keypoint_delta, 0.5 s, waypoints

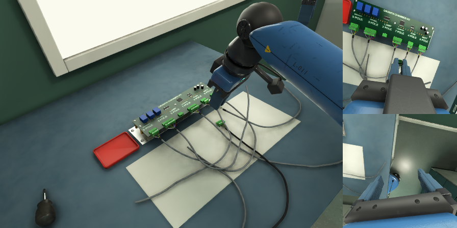R 360 284 682, -1 100 1, 52 0 85, 94. L 82 380 460, -25 94 25, 71 0 71, 11. Camera 459, -6 67 74, 100 9 0

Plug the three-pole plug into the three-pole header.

R500500500 L422520483502500498514500517
